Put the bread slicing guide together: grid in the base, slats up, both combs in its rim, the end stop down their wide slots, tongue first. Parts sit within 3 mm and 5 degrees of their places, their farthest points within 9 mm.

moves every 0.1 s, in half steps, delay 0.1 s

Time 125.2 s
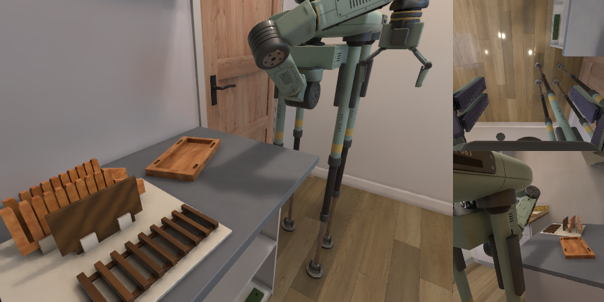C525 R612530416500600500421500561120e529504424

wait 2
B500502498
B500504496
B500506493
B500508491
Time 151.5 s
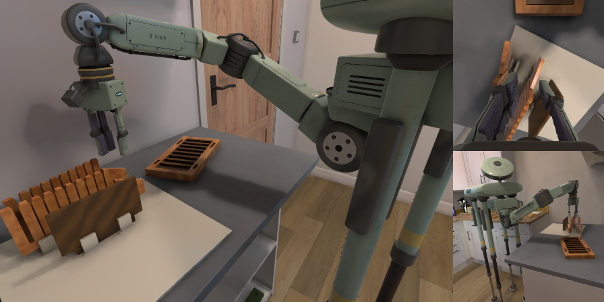C525 R435554373500600500595500469035e508510422

R472502447500536500500e463512463
R470504443501534502500
R471504438501532502500
R475506450500520500500
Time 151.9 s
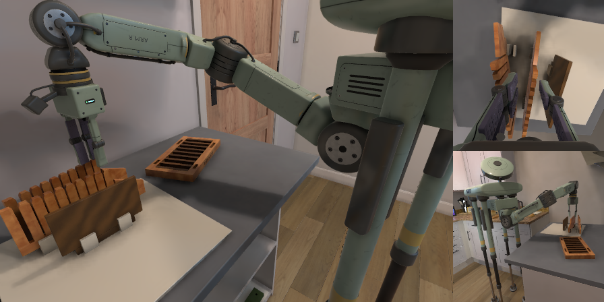C525 R428554362500600500583500444035e500512413

R482508462498510501500
R490506480
hold
hold
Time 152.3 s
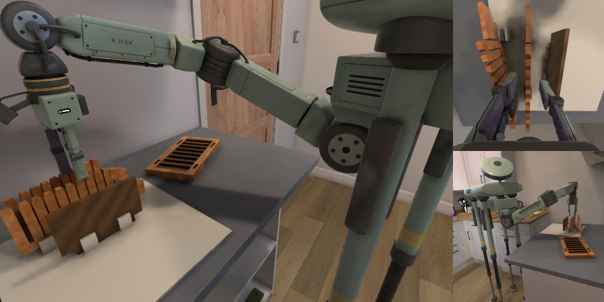C525 R424556353500600500577500436035e495512406

hold
R501512502
R501528502
R501544502502500499500
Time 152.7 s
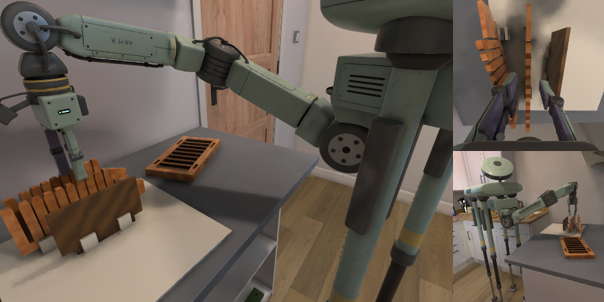C525 R424556353500600499577500436035e495513407

R500550500
R500546500
R500532500
R500516500
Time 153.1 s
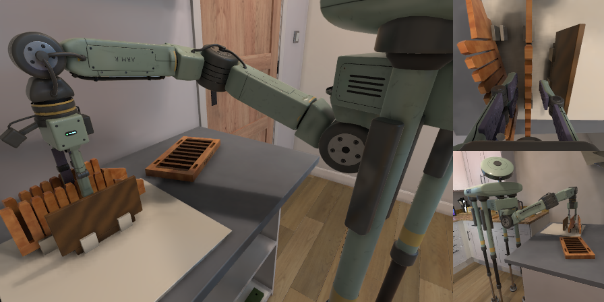C525 R424566353500600500577500436035e494517409

hold
hold
hold
R500500500500500500465
hold
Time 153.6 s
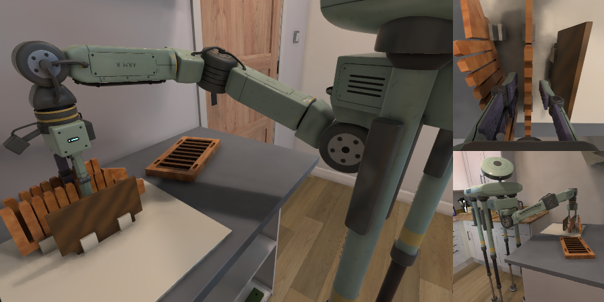C525 R424568353500600500577500436035e494517409

hold
hold
hold
hold
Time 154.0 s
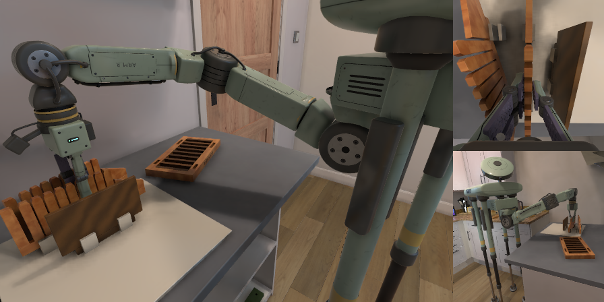C525 R424568353500600500577500436009e494517409

hold
hold
hold
hold
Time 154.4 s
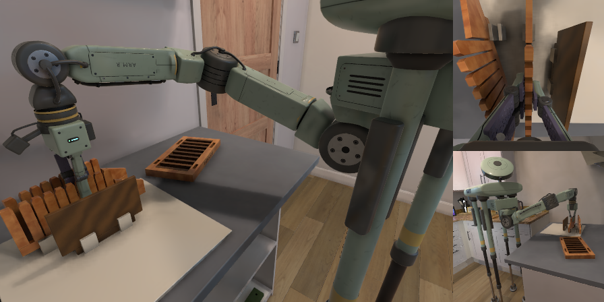C525 R424568353500600500577500436009e494517409

R500492500
R500478500
R502454499
R502428499
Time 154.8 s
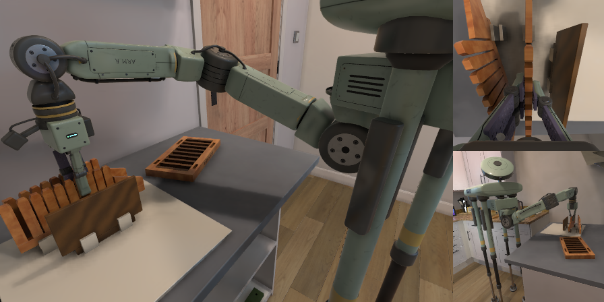C525 R424565354500600500577500436009e494517409

R511410500
R525404503500504500500
R534412510500514500500
R535432518500526500500
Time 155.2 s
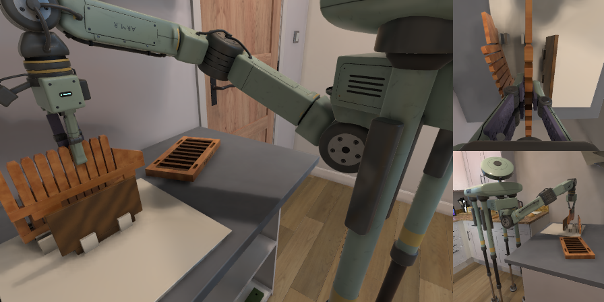C525 R428546354500600500575500434009e497509406

R533450523500534500500e521488520
R529462525500538500500e515498522
R525472529499538498500e522492521
R522476534499538498500
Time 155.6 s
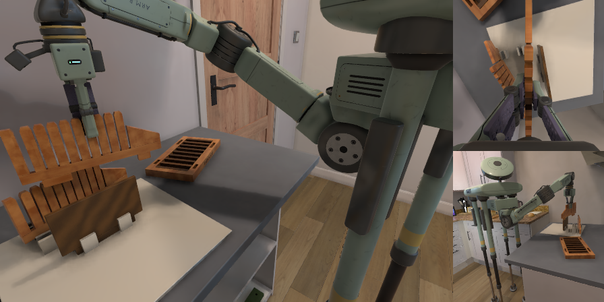C525 R435536359499600500556500417009e502504410

R522480539500538500500e525492524
R518486540500538500500e516508530
R515490543500538500500e518506527
R514494546499538498500
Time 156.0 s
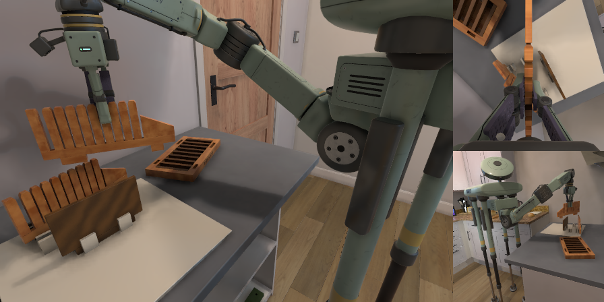C525 R439532367500600500530500404009e507503416

R512496545500536500500
R510498546500536500500
R508500546500538500500
R508502546500538500500
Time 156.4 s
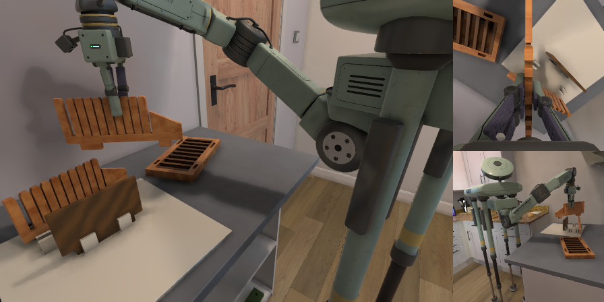C525 R442532377500600499502499400009e513502421

R508504546502536499500
R506506547502538499500e513512523
R503506546500538500500e508522525
R503510546500536500500e513514523
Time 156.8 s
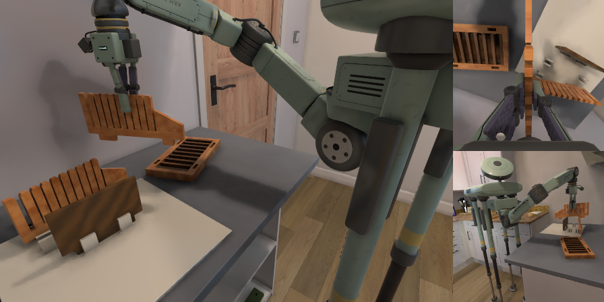C525 R443533387500600500473500404009e518503426

R502510547500538500500
R503510544500536500500
R502512547500538500500
R502512547500538500500
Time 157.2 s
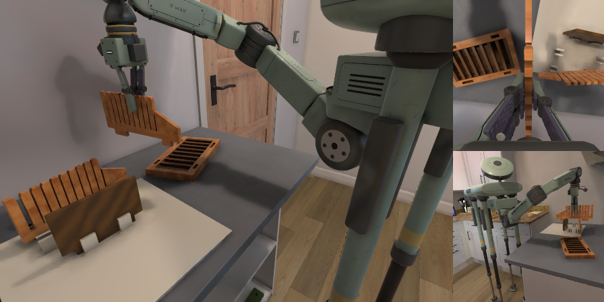C525 R444535398500600500447500415009e522504430

R503512544500538500500
R503514544500538500500
R501514545500536500500
R502516547501538502500
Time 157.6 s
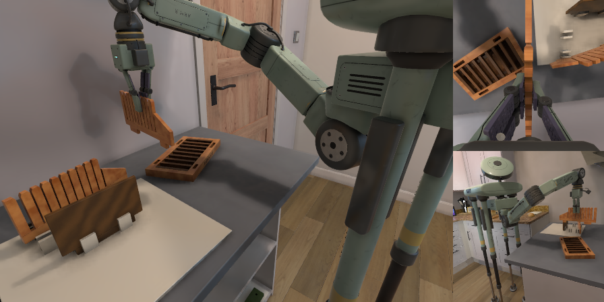C525 R444538407500600500425500433009e526504433

R500516543501538502500
R502516542500538500500
R502518542500536500500
R503520544500536500500e512510513
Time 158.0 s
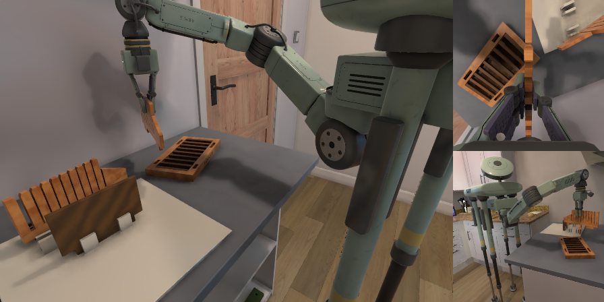C525 R444542417500600499410499457009e529505435

R505520543500538500500e505526517
R504520542500538500500e505528517
R504522542502538499500
R506522541502538499500
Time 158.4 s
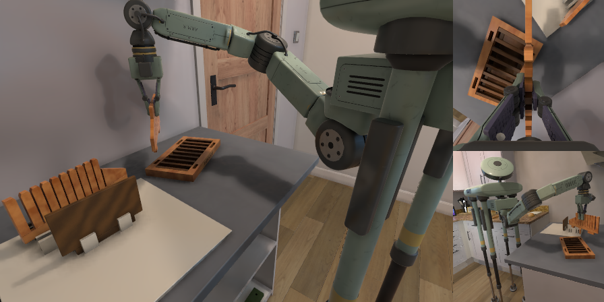C525 R445547426500600500401500485009e531509438

R505524539501538502500
R508526540500536500500
R511532543500534500500
R516540545500532500500
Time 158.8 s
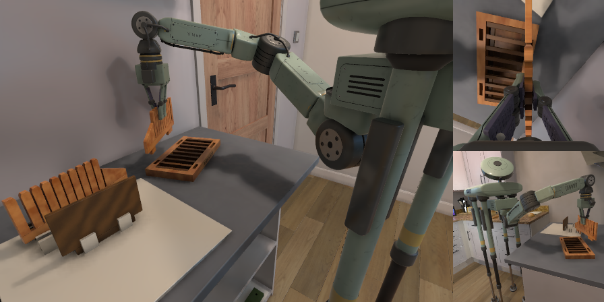C525 R446553435500600500401500513009e534511441

R518544540500524500500
R513538523
R506524509500502500500
hold
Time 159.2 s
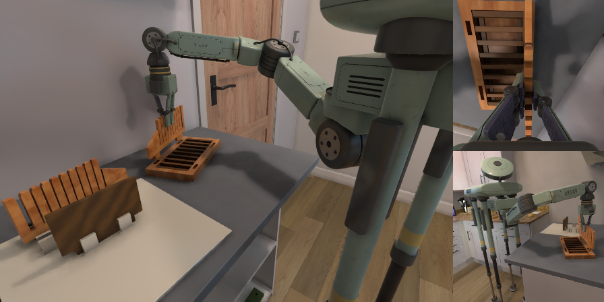C525 R450561442500600500404500526009e539514444

hold
hold
R501500497
R500502496500502500500
R500506496
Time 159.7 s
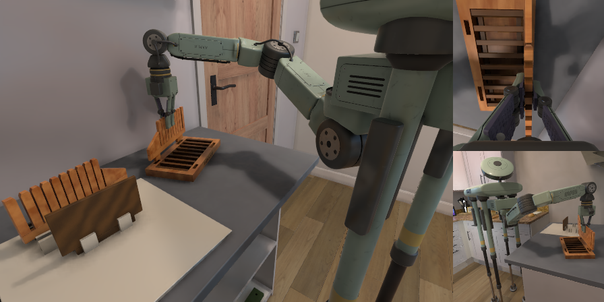C525 R450562442500600500404500527009e539514444

R501508497
R500510500
R501510502
R500510500
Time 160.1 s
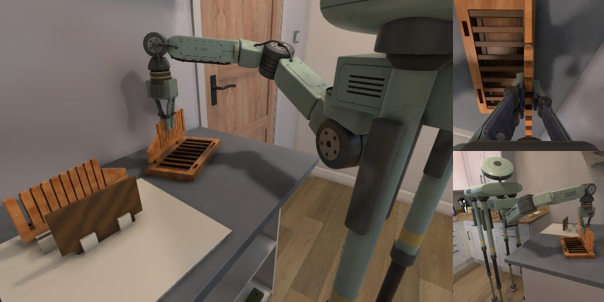C525 R450564441500600499404500527009e539515445

R500514500
R500518500
R498522501
R498528501
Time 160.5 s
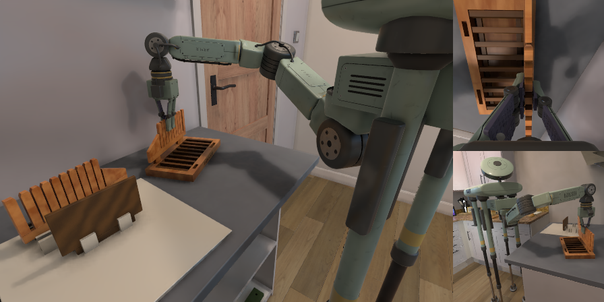C525 R450564442499600499404499527009e540516445

R498502501500500500500
hold
hold
hold
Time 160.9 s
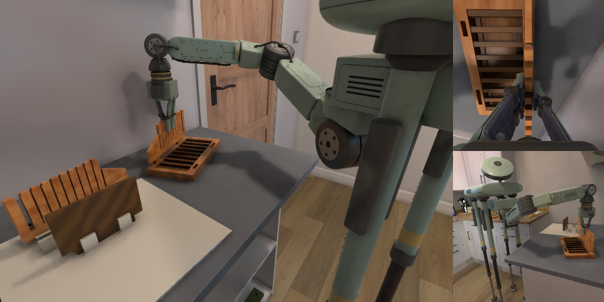C525 R450565442499600499404499528009e540516445

hold
R500488500
R500480500
hold
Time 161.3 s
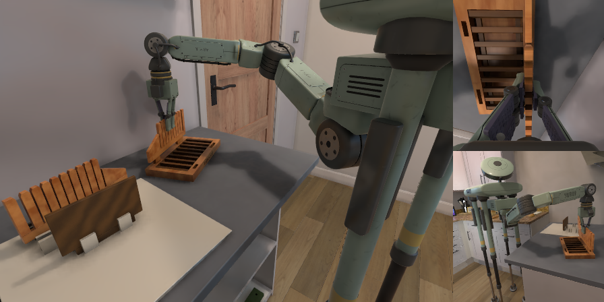C525 R450563442499600499404499527009e540515445

hold
R500500500
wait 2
R500504500502500499500
R499508498501500497500
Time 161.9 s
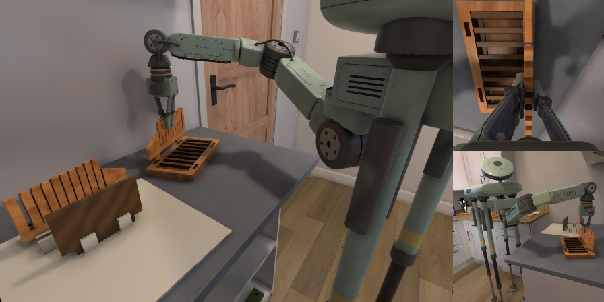C525 R450562442499600499404499527009e540515445

R499510498
R500510500
R501510502
R500510500
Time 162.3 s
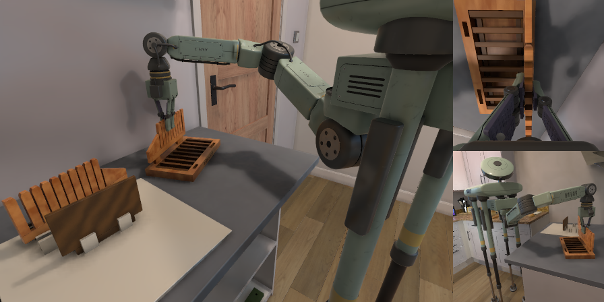C525 R449564442500600499404500527009e539515445

R500510500
R500510500
R502510499
R502510499
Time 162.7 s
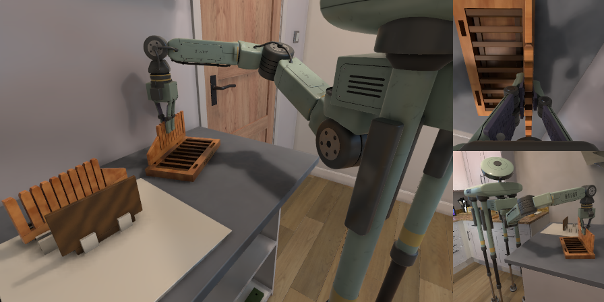C525 R449566442500600499404500528009e539516445

R500510500500500500500
R500512500
R500510500
R500514500500500500500
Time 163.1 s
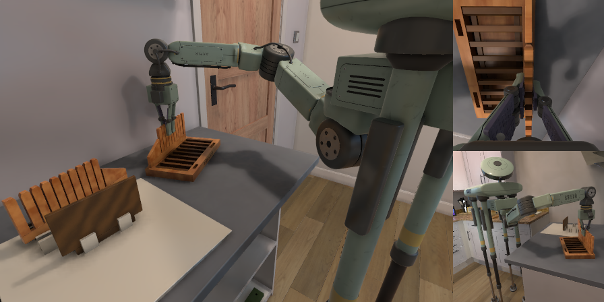C525 R450568442499600500404499528009e539517446

R500518500
R500522500
hold
R498502501500500500500
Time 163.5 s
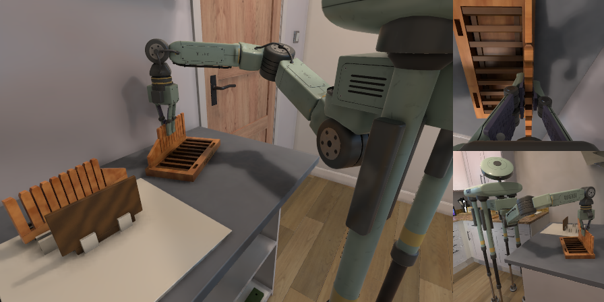C525 R450568442499600500404499528009e540517446

hold
hold
hold
hold
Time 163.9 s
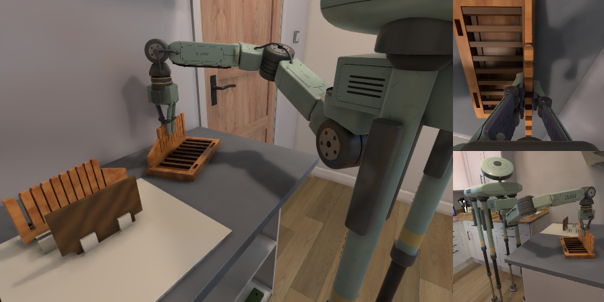C525 R450568442499600500404499528009e540517446

R498502501500500500525
hold
hold
hold
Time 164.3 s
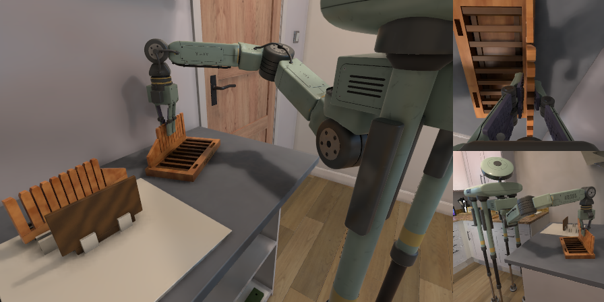C525 R449568442499600500404499527018e540517445

hold
hold
R498496501
R498482501
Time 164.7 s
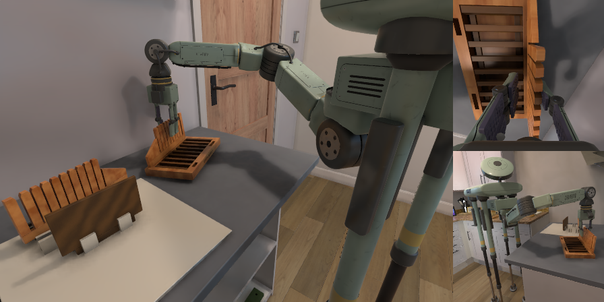C525 R450568442499600500404499527033e540517446

R500464500
R502450499
R499448496
R492460486
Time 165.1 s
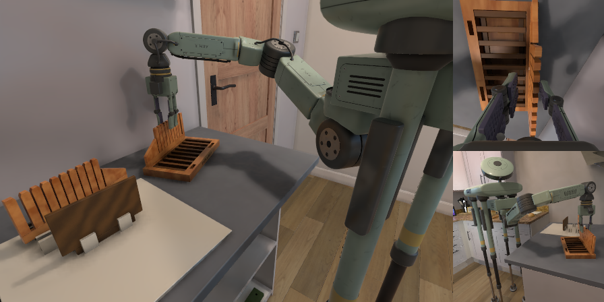C525 R449560442499600500404499528034e539514444

R488472470
R476478447
R466480425
R456484408500502500500e445504477
